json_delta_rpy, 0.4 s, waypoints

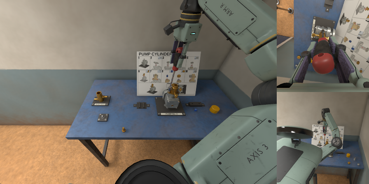R 693 -16 320, 0 0 -100, 87 49 1, 31. Base. Camera 235 24 533, 70 21 -69, 29 -96 0

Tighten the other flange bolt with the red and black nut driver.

{"arm": {"position": {"x": 2.6, "y": -0.2, "z": -1.6}, "rotation": {"roll": 0.1, "pitch": -0.5, "yaw": 2.0}, "grip": 0.19}, "base": {"forward": 0.0, "left": -0.3, "turn_left": 0.0}}
